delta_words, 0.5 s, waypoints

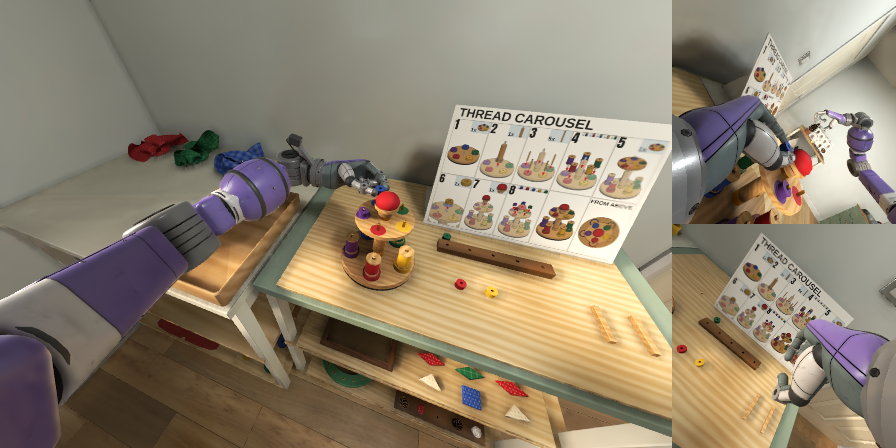R 466 204 199, 0 100 0, 17 0 99, 12, tips 17 28 106, 18 66 108, 6 43 74, -10 40 66. L 86 256 378, 53 0 -85, -85 0 -53, 7, tips 15 -30 124, 16 -61 125, 7 -45 64, -11 -42 57. Base. Head 20 43. Camera 436, 0 68 73, 100 0 0

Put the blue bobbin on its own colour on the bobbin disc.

R right 0 open 1t500500500i499500500m500500500r500500500 L down 7 away 1 tipaway 0 close 7t501493499i501507498m500500500r500500500 B500500500
